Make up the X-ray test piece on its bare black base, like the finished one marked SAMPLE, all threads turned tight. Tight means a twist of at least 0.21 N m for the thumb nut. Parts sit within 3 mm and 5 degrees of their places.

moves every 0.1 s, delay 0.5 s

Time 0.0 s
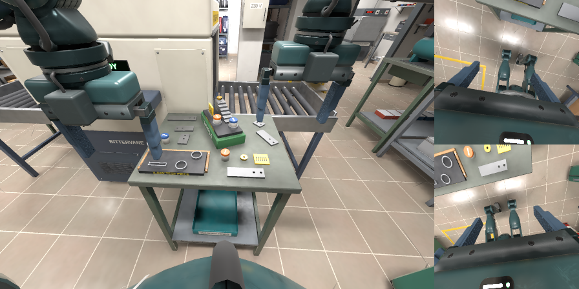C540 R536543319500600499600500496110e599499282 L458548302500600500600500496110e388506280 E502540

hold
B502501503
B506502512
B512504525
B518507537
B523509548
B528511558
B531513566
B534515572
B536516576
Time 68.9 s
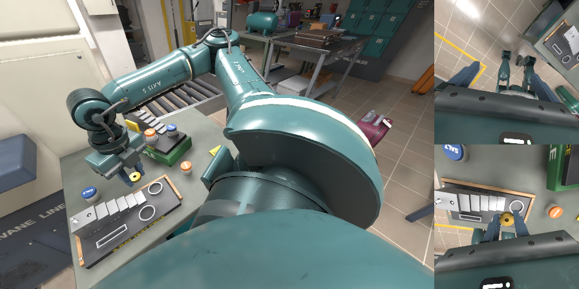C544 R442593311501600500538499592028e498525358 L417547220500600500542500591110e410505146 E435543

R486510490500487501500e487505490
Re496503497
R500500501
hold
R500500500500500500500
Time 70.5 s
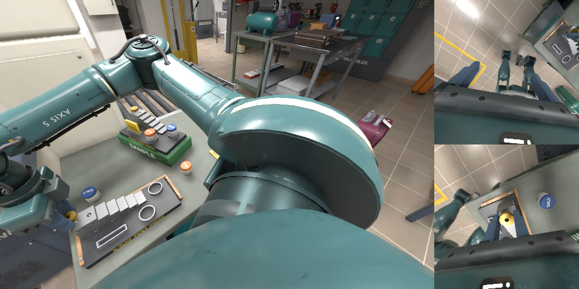C544 R415597288500600500451500587028e466527340 L417547220500600500542500591110e410505146 E435543

R500504500
R500505500
R500503500
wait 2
R500500500500524500500
R500500500499549501500
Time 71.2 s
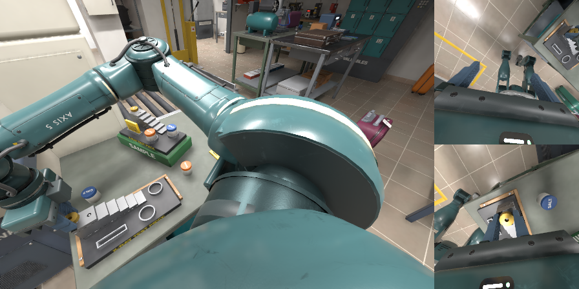C544 R415599288500600500451500587028e466528340 L417547220500600500542500591110e410505146 E435543

R500500500499560501500e500495499
R500500499500560501500
R500500499500560500500
R500500499499560501500
R500500498499560501500e500493498
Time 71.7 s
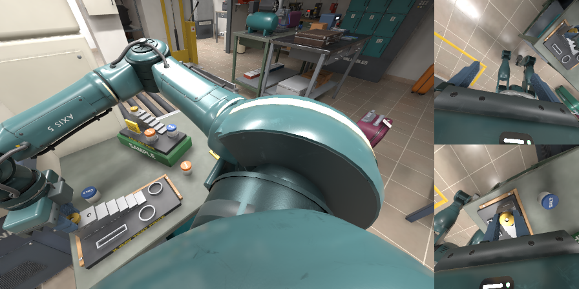C544 R415600288500600500462500593028e465528340 L417547220500600500542500591110e410505146 E435543

R499500498499560501500
R499500498499560501500
R499500498499560502500
R498500498499560502500e500493498
R498500498499560502500
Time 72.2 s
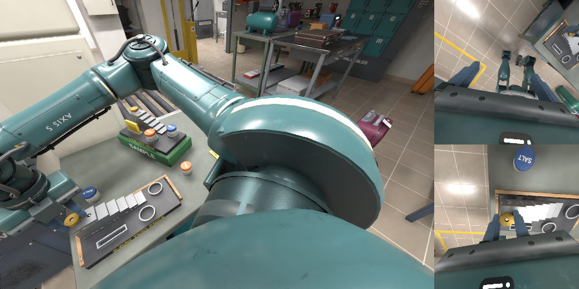C544 R415600288500600501565499576028e465527340 L417547220500600500542500591110e410505146 E435543

R497500498500560502500
R497500498500560502500
R497500498500560502500e499492496
R496500498500560502500
R496500499500560502500
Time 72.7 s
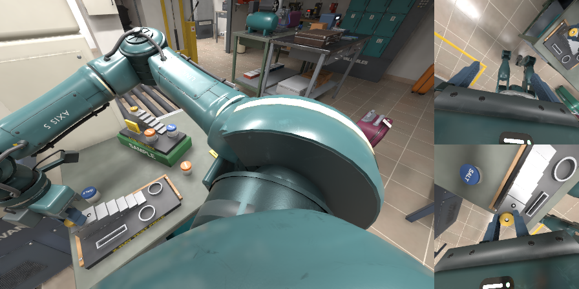C544 R415600288501600500598499478028e465523339 L417547220500600500542500591110e410505146 E435543

R496500499500561502500
R496500500500561502500e499489494
R496500500500560502500
R496499500501560502500
R496499501500560502500
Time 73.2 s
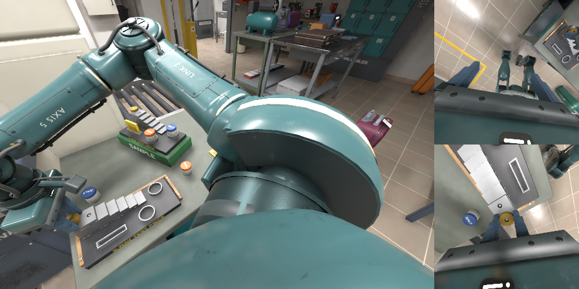C544 R416600288502600500526499403028e465520337 L417547220500600500542500591110e410505146 E435543

R496499501500560502500
R496499501500560502500
R497499501500560502500e499486491
R497499502500557502500
R497499502501536502500
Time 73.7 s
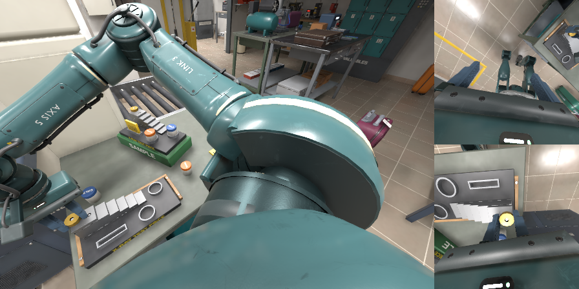C544 R416600288501600499426501433028e465515335 L417547220500600500542500591110e410505146 E435543

R497499502501514501500
hold
hold
R498499502501500501511
hold
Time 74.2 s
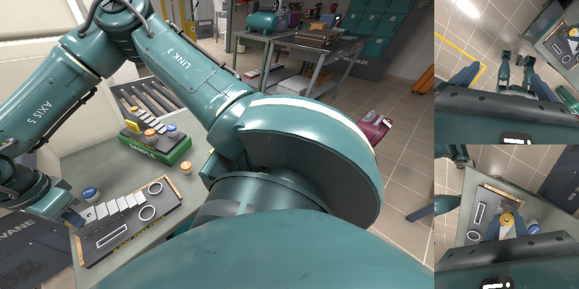C544 R416600287501600499406501533028e464510332 L417547220500600500542500591110e410505146 E435543

hold
hold
R500500500500495500500
R500500500500475500500
R500500500500454500500
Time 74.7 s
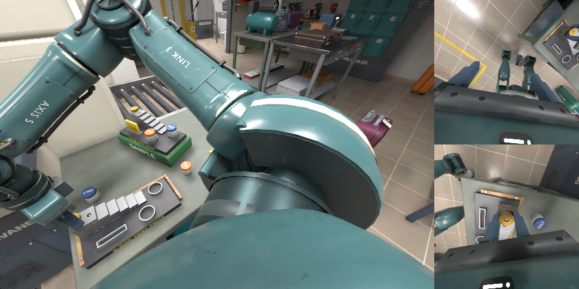C544 R415600288500600500411501545033e464509331 L417547220500600500542500591110e410505146 E435543

R500501500500443499500
R500501499501440499500
R500500500501440499500
R501500500500440499500e501508505
R500500500500440499500
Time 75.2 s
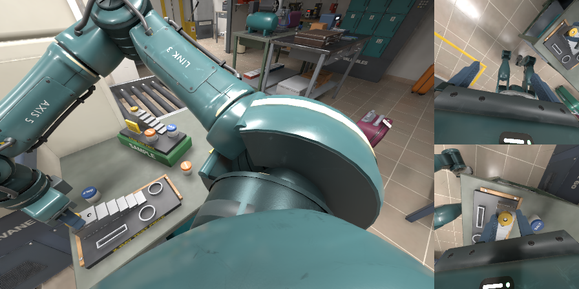C544 R415600288500600500405500531039e465510332 L417547220500600500542500591110e410505146 E435543

R500500500500440500500
R500500500500440500500
R501500500501440499500
R500500499501440499500e500505502
R500500500500440499500
